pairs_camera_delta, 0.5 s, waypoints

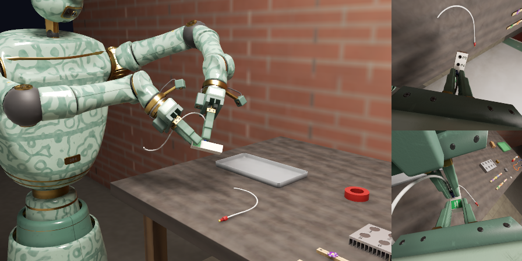R -2 27 1081, 73 68 -8, 17 -29 -94, 24. L 27 15 1095, -18 92 -35, 16 -32 -93, 9. Camera 436, -1 -97 -24

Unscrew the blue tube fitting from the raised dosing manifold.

R: position x=+1 y=+1 z=+0 rotation rx=+0.2 ry=+0.1 rz=-0.1 grip=-24 | L: position x=+1 y=-3 z=+1 rotation rx=+11.4 ry=-59.3 rz=+22.9 grip=-9
